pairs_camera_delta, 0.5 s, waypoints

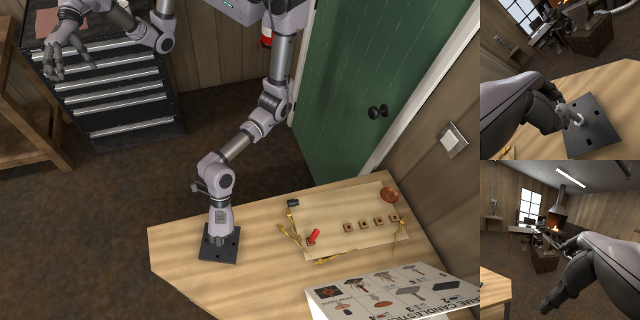R -474 -259 883, 21 88 43, -46 48 -75, 96, tips 15 -12 123, 26 105 124, 5 106 125, -16 106 122, -40 102 103. L -73 239 998, 2 51 86, 3 -86 51, 22, tips 15 -28 124, 22 -66 125, 5 -65 125, -12 -43 56, -28 -40 51. Base. Camera 1100, -1 -52 -85

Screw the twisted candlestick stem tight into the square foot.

R: position x=+0 y=+0 z=+0 rotation rx=+0.0 ry=+0.0 rz=+0.1 thumb thumb_x=+0 thumb_y=+0 thumb_z=+0 index index_x=+0 index_y=+0 index_z=+0 | L: position x=+0 y=+0 z=-1 rotation rx=+0.8 ry=+30.7 rz=+51.5 grip=-15 thumb thumb_x=+2 thumb_y=-23 thumb_z=-7 index index_x=-1 index_y=+10 index_z=-3 middle middle_x=+0 middle_y=+9 middle_z=-3 ring ring_x=+0 ring_y=+0 ring_z=+0 little little_x=+0 little_y=+0 little_z=+0 | base forward=+0 left=+0 turn_left=+0.0
